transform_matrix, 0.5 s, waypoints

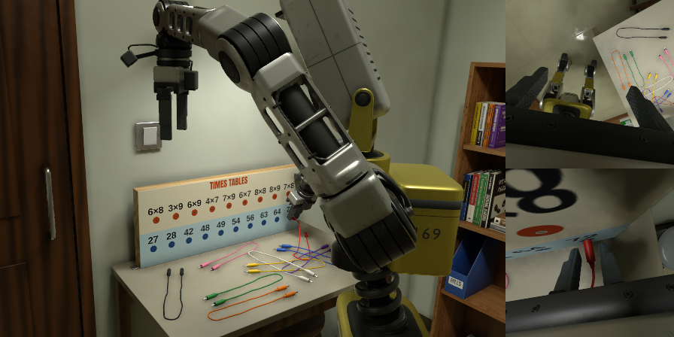R 140 -812 69, 30 -36 -88, -76 -65 0, 26. L 401 -42 523, 0 0 -100, 0 -100 0, 110. Base. Camera 176 805 668, 8 -97 -25, -100 -9 3
right matrix: 0.573 -0.762 0.303 0.140 -0.673 -0.648 -0.356 -0.812 0.468 0.000 -0.884 0.069; gripper: 0.026
left matrix: 1.000 0.001 0.000 0.401 0.001 -1.000 0.000 -0.042 0.000 0.000 -1.000 0.523; gripper: 0.110
base: 0.000 0.000 0.000

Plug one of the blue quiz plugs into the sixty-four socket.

right matrix: 0.702 -0.607 0.371 0.125 -0.536 -0.795 -0.285 -0.753 0.468 0.001 -0.884 0.089
left matrix: 1.000 0.001 0.000 0.401 0.001 -1.000 0.000 -0.042 0.000 0.000 -1.000 0.522
